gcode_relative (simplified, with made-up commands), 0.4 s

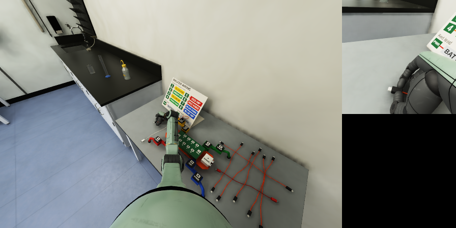R 793 129 9, -7 49 -87, 100 9 -3, 1, tips 22 41 128, 25 68 131, 8 54 76, -14 51 68. Base. Head 0 44. Camera 113 0 772, 72 0 -69, 0 -100 0

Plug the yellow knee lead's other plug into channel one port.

G91 G1 X-10.8 Y-27.2 Z68.0 A-7.9 B-8.1 C4.6 S0.1
M100 (thumb) -0.7 1.8 -0.6
